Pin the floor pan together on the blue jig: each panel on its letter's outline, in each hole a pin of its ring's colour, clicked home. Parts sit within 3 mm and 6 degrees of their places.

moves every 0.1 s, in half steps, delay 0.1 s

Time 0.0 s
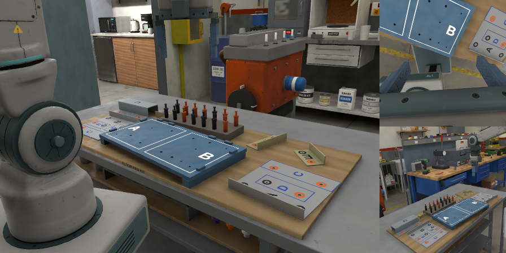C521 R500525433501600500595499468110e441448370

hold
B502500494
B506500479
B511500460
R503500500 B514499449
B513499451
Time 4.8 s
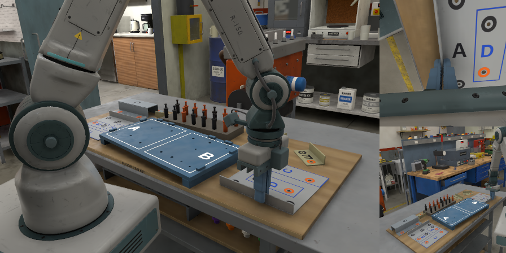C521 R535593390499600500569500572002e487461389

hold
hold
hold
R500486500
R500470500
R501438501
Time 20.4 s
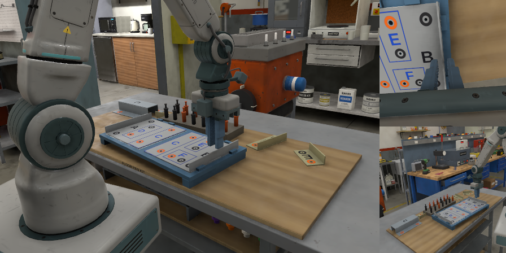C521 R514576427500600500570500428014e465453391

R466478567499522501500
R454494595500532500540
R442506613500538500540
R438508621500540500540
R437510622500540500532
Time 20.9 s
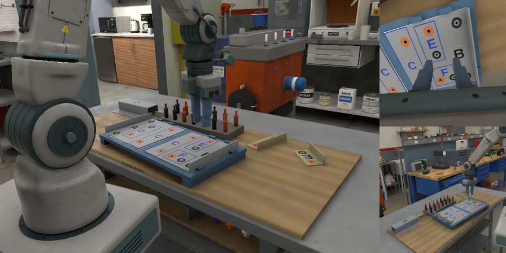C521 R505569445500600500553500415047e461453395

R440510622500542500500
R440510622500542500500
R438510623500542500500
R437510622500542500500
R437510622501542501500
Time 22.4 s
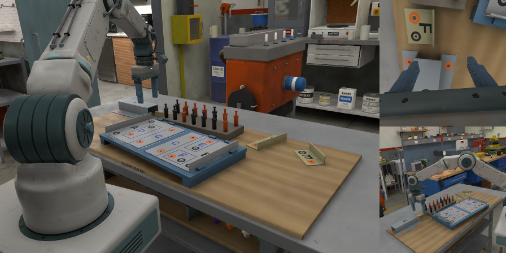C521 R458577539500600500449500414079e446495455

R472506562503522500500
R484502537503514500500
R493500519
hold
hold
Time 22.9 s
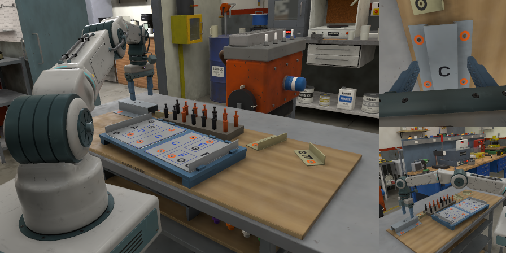C521 R450578552500600500435500424079e444518465

hold
hold
hold
R500506497
R498518496
R497538497
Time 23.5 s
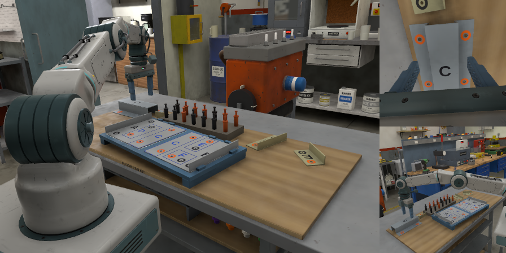C521 R451578553500600500435500424079e445518465

R499552499
R500554500
R500542500
R500524500
hold
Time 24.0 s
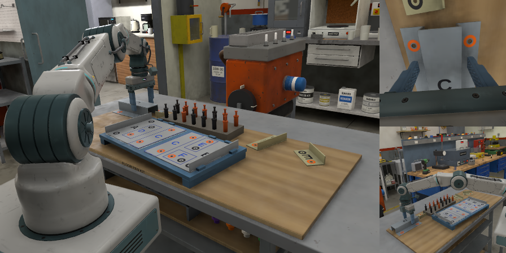C521 R450590552500600500435500424079e444520465

hold
hold
R500500500500502500460
R500500500500502500460
R500500500500500500460
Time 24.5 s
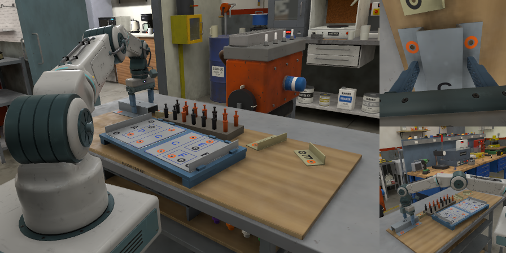C521 R450591552500600500435500424077e444520465

R500500500500500500460
R500500500500500500490
R500500500500500500490
R500500500500500500490
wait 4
R500486500
R500470500
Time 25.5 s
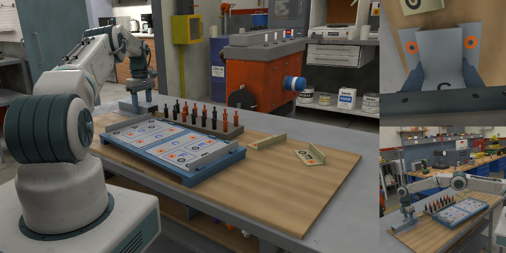C521 R450591552500600500435500424056e444520465

R501436501
R501408499
R501394499
R503400494500496500500
R509430481500488500500
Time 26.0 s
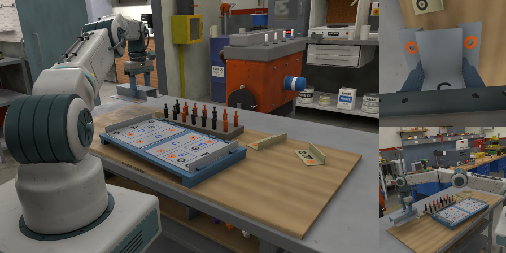C521 R450572552500600500435500424056e444516464

R516460463500482500500
R524480440501472501500
R530490421501462501500
R539496407501456501500
R545496391500450500500
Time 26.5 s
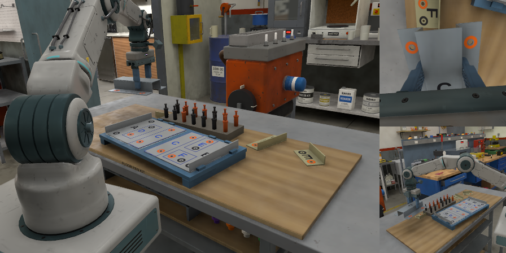C521 R456565539500600501455501411056e445494455

R549496378499442501500
R553498371499438501500
R554498370499438501500
R553498371499438501500
R552498373499438501500
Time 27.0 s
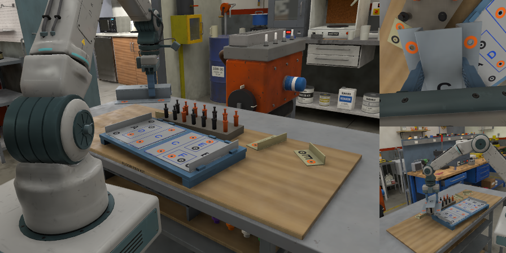C521 R469564508500600501505501400056e452470433

R553498371500438500500
R555498373499440499500
R550498377497442500500
R548502388499446501500
R536514413499456501500
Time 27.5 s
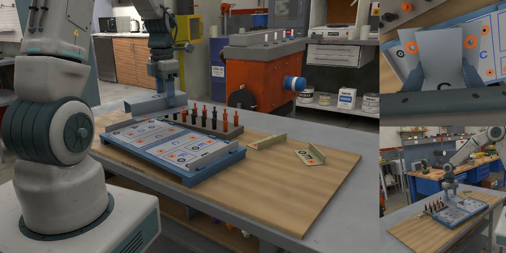C521 R482564476500600500556500417056e457457410

R525530441499472501500
R512552473497486500500
R505566491
R501556499
R499534499
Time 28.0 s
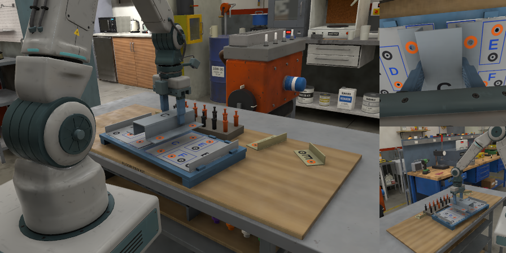C521 R487576466500600500570500428056e460456407

R499514499
hold
hold
hold
R500500500
R501502501
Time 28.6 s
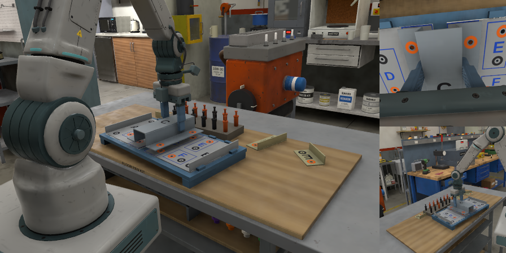C521 R487579466500600500570500428056e461458410

R503508500500500500500
R501512499
R500514497
R499510499
hold
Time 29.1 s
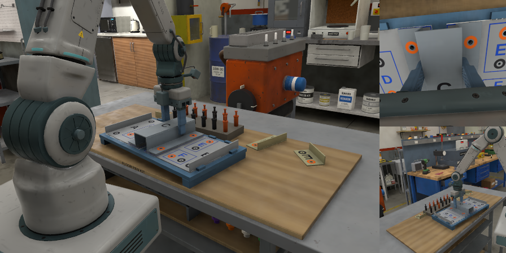C521 R487582466500600500570500428056e462459412

R500500500
R500498500
R500500500500500500511
hold
hold
hold
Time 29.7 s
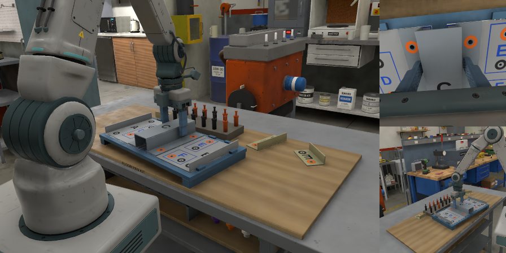C521 R487583466501600500570500428067e462459412

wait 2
R500486500
R500470500
R500444503
R503430508
R511442532
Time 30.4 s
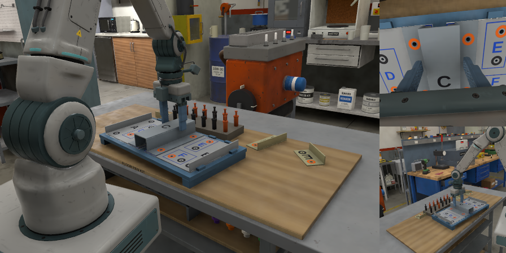C521 R487577466500600500570500428067e461457409

R520470557
R529494591
R537502615500500500460e543546577
R542508628500500500460e546560588
R543512629501500501460
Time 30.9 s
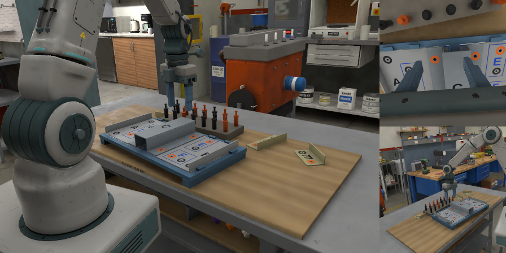C521 R492569483501600500570499428067e464461416

R539516622501500501483
R536514611
R528510581
R517506549
R508502521
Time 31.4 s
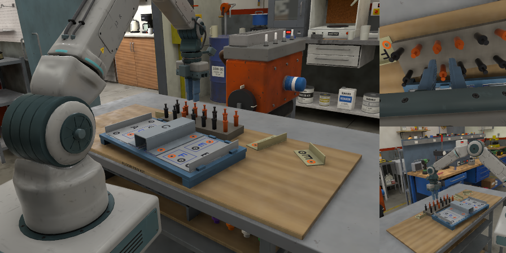C521 R502572512500600499570500428020e473479437

hold
hold
hold
hold
hold
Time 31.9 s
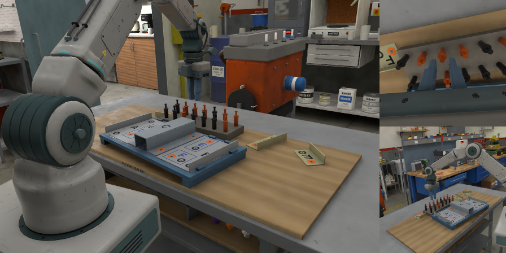C521 R503572514500600500570500428020e473481438

R501508501
R500516503
R500528503
R500534500
R500528500
R500514500
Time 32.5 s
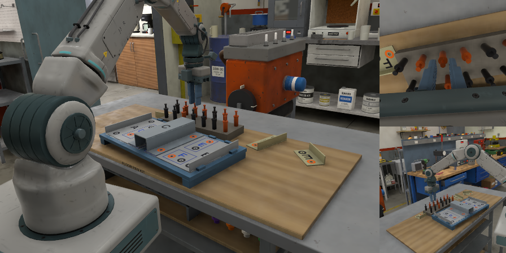C521 R503577515500600500570500428020e474483440

hold
hold
R500500500500500500480
hold
hold
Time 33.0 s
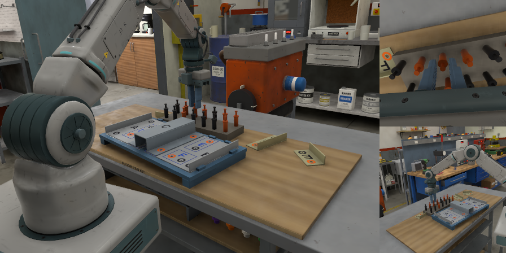C521 R503579515500600500570500428008e474484440

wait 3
R500486500
R500470500
R500438500
R500414500
R500400497
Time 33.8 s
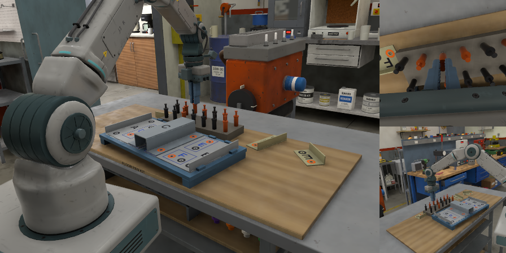C521 R503573515500600500570500428007e473482439

R497408492
R485438472
R472468448
R455488419
R445494395
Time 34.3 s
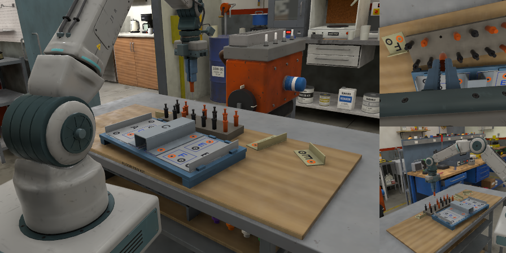C521 R500555510500600500570500428007e469472431

R439498384
R440502388
R452512414
R467524441
R484548471
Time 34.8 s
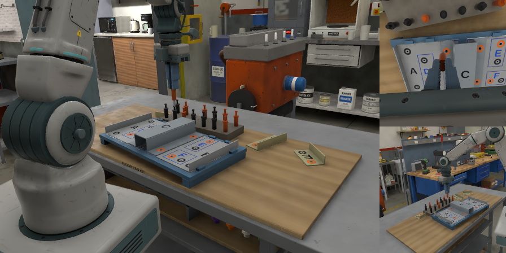C521 R486555484500600501570500428007e459457410

R494566489
R500562497
R500542500
R499520499
hold
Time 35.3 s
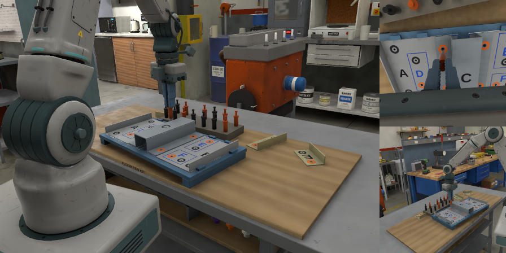C521 R484568480500600500570500428007e460458412

hold
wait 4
R500502500
R500506500
R500510500
R500512500
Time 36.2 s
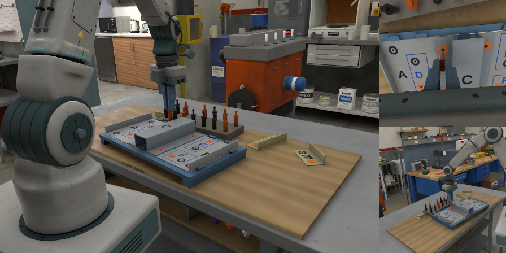C521 R484569480500600500570500428007e460459413

R500512500
R500512500
R500512500
R501512499
R501512499
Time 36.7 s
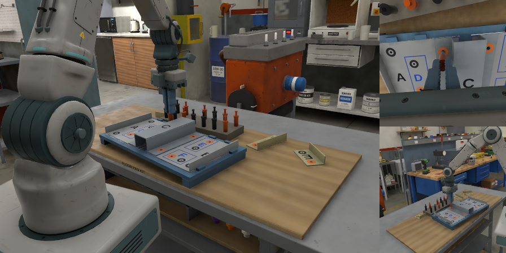C521 R484572480500600500570500428007e461460415

R501512499
R500514500
R500514500
R500514500
R500516500
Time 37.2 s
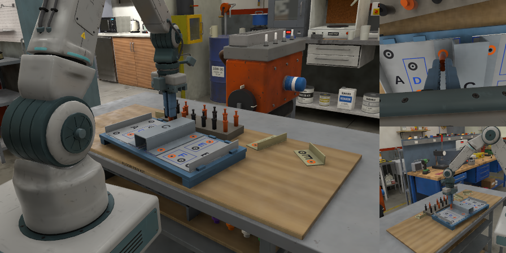C521 R484575480500600500570500428007e461460416

R500520500
R499524499
R499522499
R499522499
R499526499
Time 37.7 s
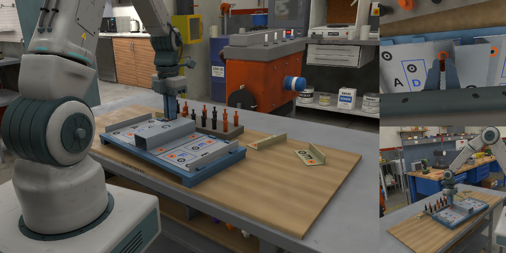C521 R484577480500600501570501428007e462461417

R499530499
R499536499
R501502501
R500502500
hold
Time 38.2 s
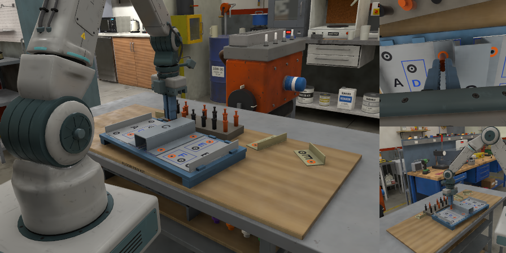C521 R484577480500600501570500428007e462461417

hold
hold
hold
R499500499
R499498499
R499496499
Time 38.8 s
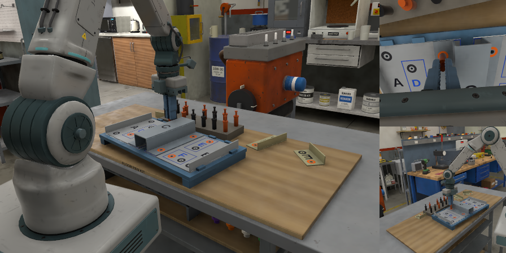C521 R484577480500600500570500428007e462461417

hold
hold
R500500500500500500500
hold
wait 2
R500500500500500500510
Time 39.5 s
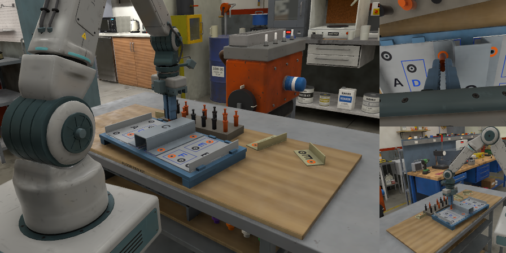C521 R484577480500600500570500428007e462461417

R500500500500500500507
hold
hold
R500494500
R499480499
